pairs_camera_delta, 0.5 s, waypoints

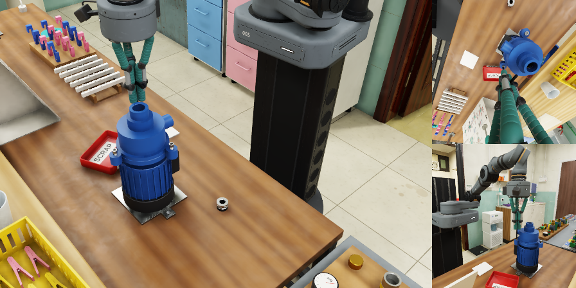R -159 -98 906, -2 77 64, 44 58 -69, 4. Base. Camera 732, 1 -77 -64

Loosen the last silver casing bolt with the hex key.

position x=+0 y=+4 z=+1 rotation rx=+1.0 ry=-43.3 rz=-36.2 grip=-4 | base forward=+0 left=+0 turn_left=+0.0
